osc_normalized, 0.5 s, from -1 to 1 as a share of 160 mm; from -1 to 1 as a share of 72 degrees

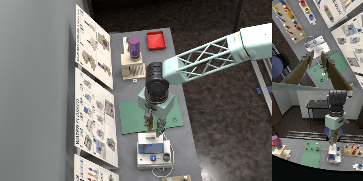R 1057 -96 214, 6 4 -100, 78 -62 2, 35. Camera 1123 668 1546, 0 -59 -81, -99 9 -6

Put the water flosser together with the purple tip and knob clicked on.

[-0.174, -0.640, -0.146, 0.023, -0.054, -0.503, 0.55]
